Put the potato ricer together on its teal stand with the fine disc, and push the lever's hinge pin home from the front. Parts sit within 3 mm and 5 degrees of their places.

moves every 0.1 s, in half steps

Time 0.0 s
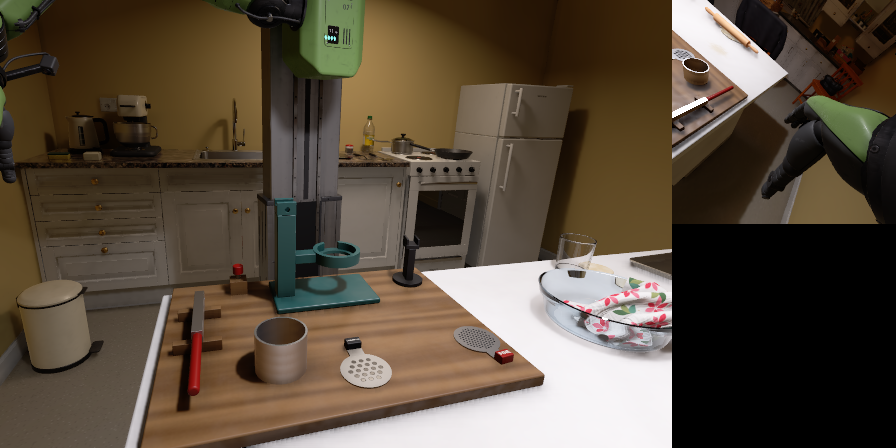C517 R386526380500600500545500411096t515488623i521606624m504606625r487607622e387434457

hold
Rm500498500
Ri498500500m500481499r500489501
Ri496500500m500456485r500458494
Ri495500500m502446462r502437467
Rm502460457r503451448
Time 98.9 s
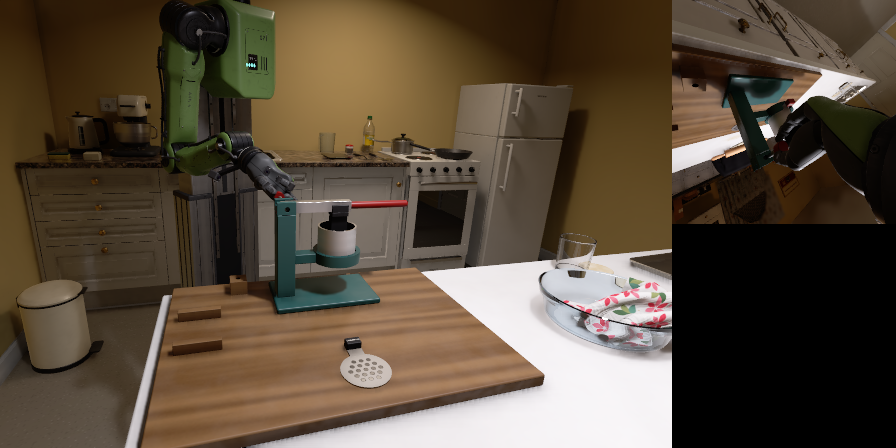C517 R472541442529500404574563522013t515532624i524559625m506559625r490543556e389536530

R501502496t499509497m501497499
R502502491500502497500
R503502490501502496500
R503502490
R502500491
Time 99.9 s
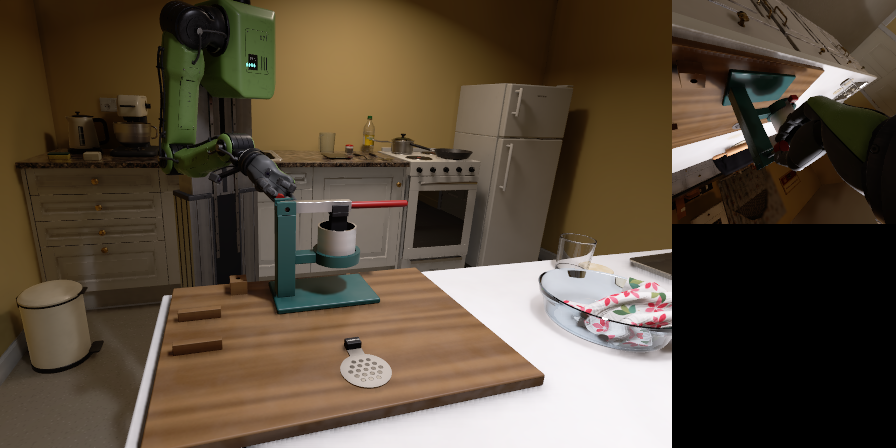C517 R473542438528500404575562522013t514532624i524559625m507560625r490543556e390537526

hold
R501500498
R500500503
R498502506501500498500t502508498i499495499m499496499
R496502512
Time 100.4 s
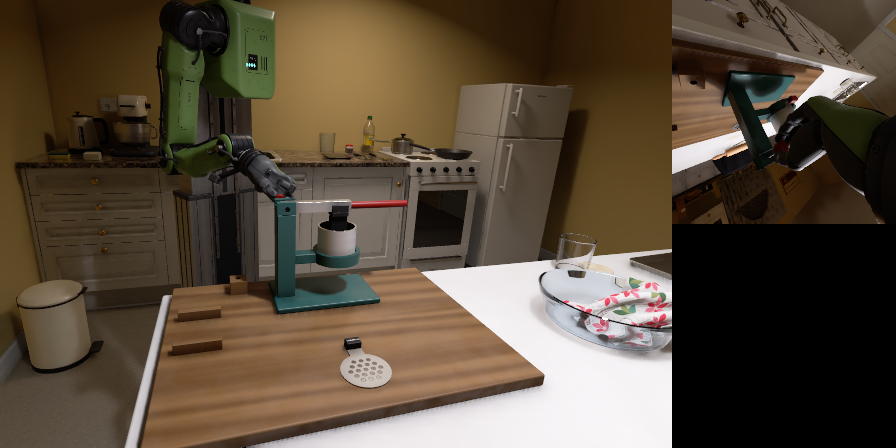C517 R473542439528500404576562522013t514532624i524560625m507560625r490543556e389537527

hold
hold
hold
hold
R500500500498498509500
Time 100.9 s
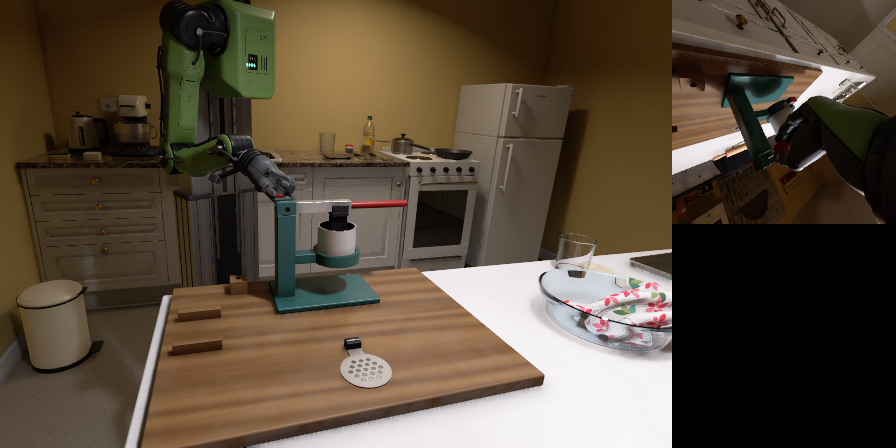C517 R472542440528500404576562522013t515532624i524559626m506560625r490543556e389537528

R500498500496494518500
R500496497495492522500
R501496493495494519500
R502498491497496513500
R502500491
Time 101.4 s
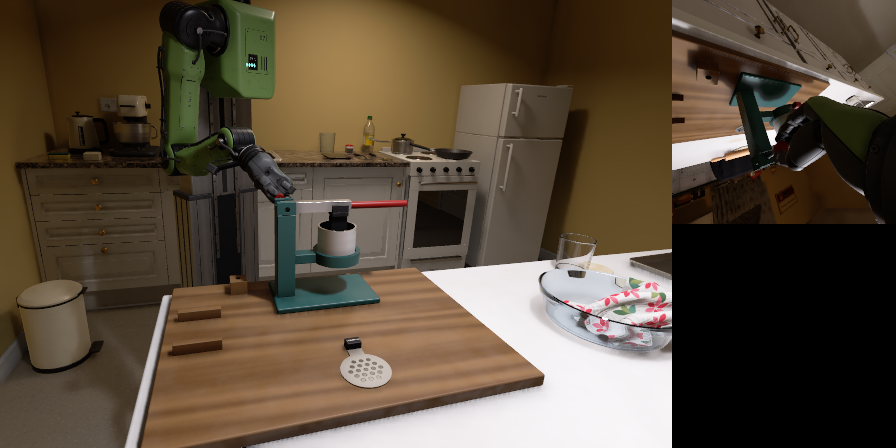C517 R472542439533502406564573524013t515532624i524559626m506560625r490543556e391537526

R502500491
R502500491499500502500
R502500494
hold
hold
hold
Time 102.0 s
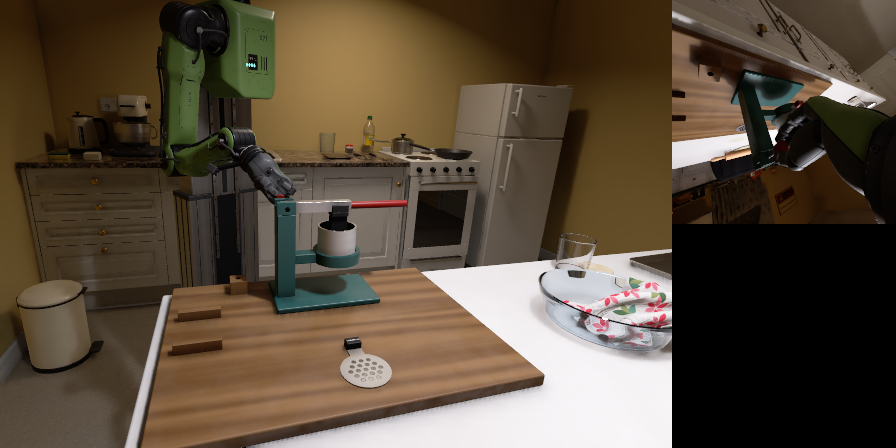C517 R473542437533502406564574523013t515532624i524559626m506560625r490543556e391537524

R501500496
R502500491500500503500
R506500487
R505500484499500502500
R505498484498500503500
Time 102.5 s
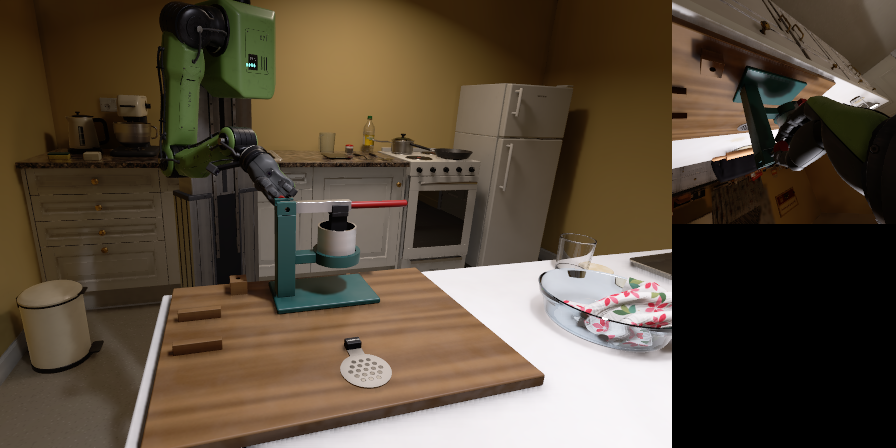C517 R474542435533502405563575523013t515532624i524559626m506560625r490543556e392538521

R505500484499500504500
R505500484499500504500
R505500484499500504500
R505500484
R505498484499500504500
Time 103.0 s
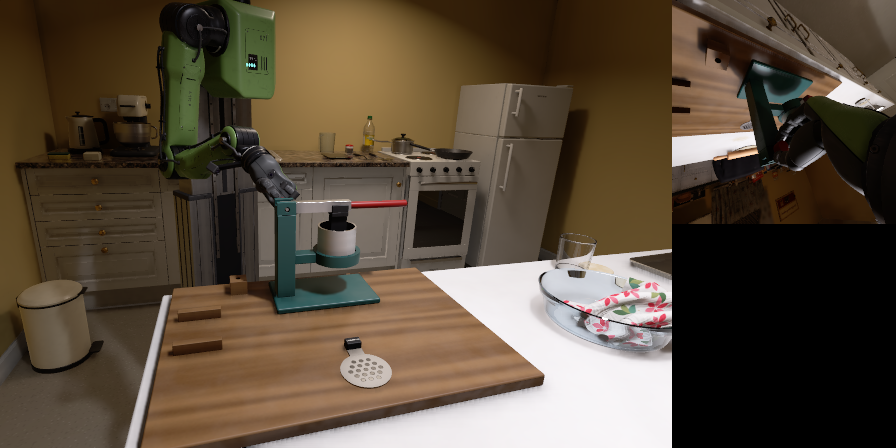C517 R475542430533502405560577522013t515532624i524559626m506560625r490543556e394538516

R503500487
R503500492
hold
hold
hold
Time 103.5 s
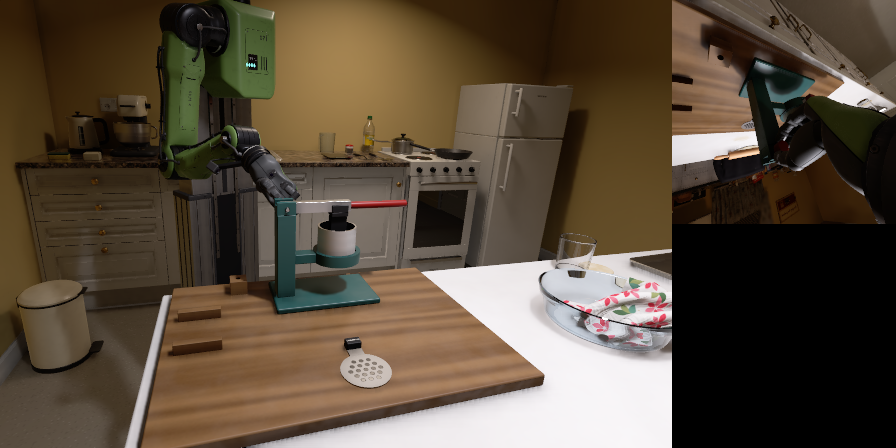C517 R475542429533502405559578522012t514532624i524559626m506560625r490543556e395538514

Rt501504499i499497499m500498499
R502500497t501500500i500499500m500499500
Rt500498500i500502500m500501500
Rt500497500i500503500m500503500
Rt500495500i500504499m500504499
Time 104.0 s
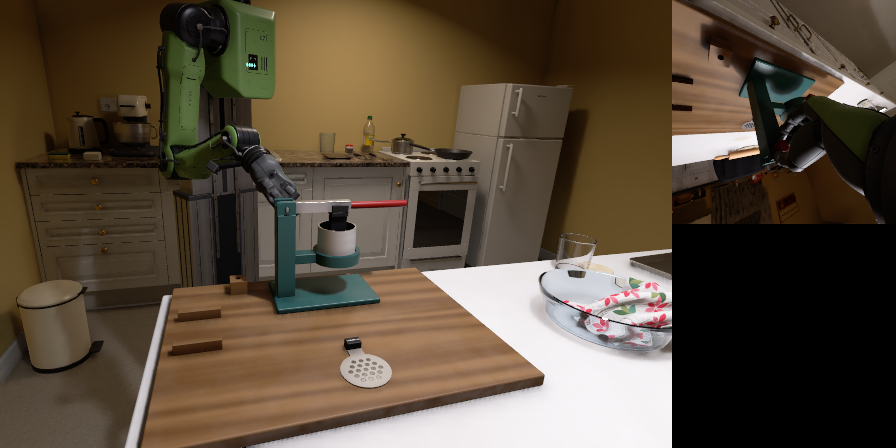C517 R475542429533502405559578522016t514532623i524562626m506563626r490543556e395538514

Rt500490501i500509500m500509500r500499502
Rt501488501i500508500m500508500r500499505
Rt501488501i500505500m500505500r500499506
Rt500498500r500499506
Rt500502500i500502500r500499505
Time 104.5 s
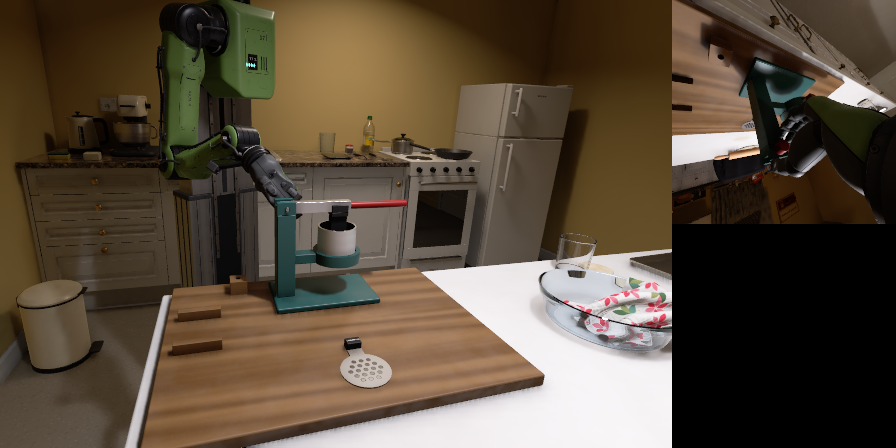C517 R475542429533502405559578522035t515520624i524569625m506571625r490541562e395538514

R498500509i500502500r500499504
R492500527498498499500i500502500
R484498543496494502500t500492500i500510500m500509500
R475496554491490505500t500483500i500517500m500517500
R471490553484486510500t500476500i500523500m500523500
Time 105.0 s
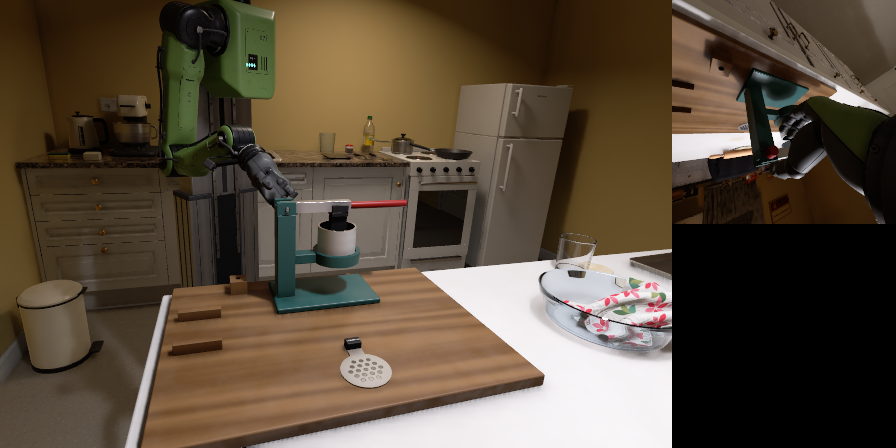C517 R472541438538499407556580521058t515511625i524584626m506584626r490540566e391537522

R468488546480484515500t500478500i500521500m500521500
R471486540479484517500t500486500
R473488537482486516500
R477488533484488513500
R482490526487490510500m500501500
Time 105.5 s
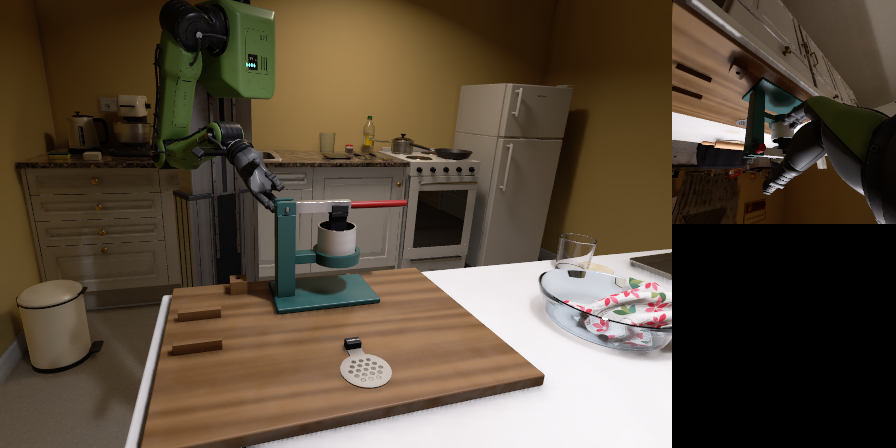C517 R465537448550490414542590514093t515493625i524601625m506600626r490540566e382534533

R488494516491494508500
hold
hold
hold
hold
hold
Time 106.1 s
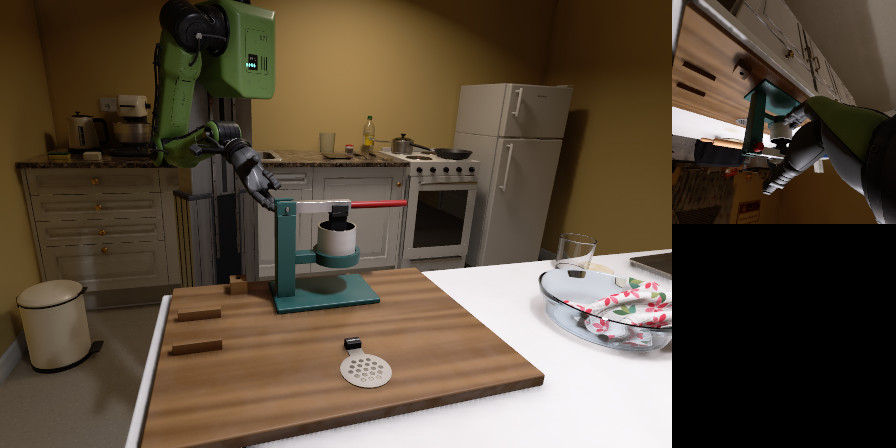C517 R464537449552489415539591512094t515493625i524601625m506601626r490540566e380533535

hold
hold
hold
hold
hold
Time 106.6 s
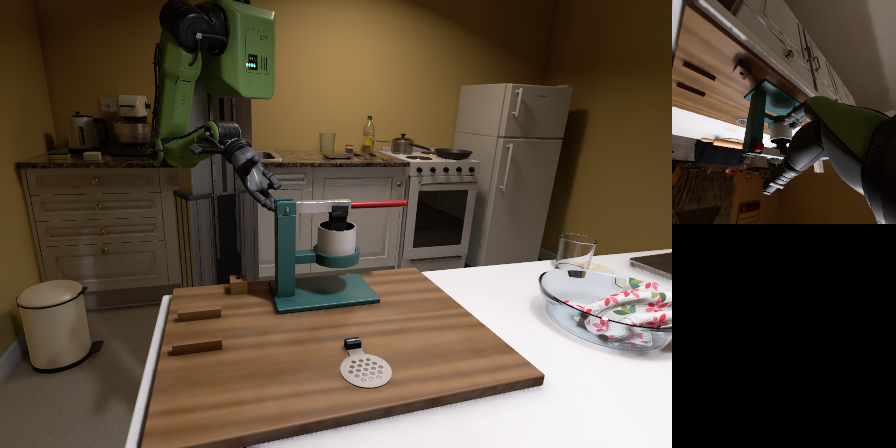C517 R464537449552489415539591512094t515493625i524601625m506601626r490540566e380533535

hold
hold
hold
hold
hold
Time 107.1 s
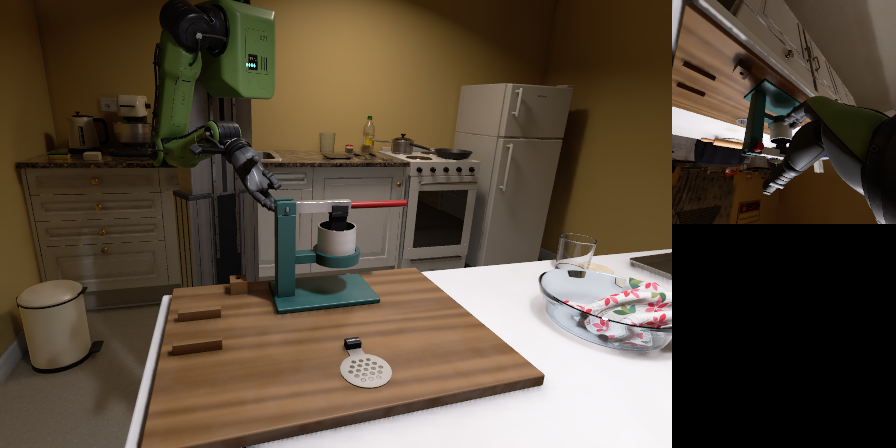C517 R464537449552489415539591512094t515493625i524601625m506601626r490540566e380533535

done
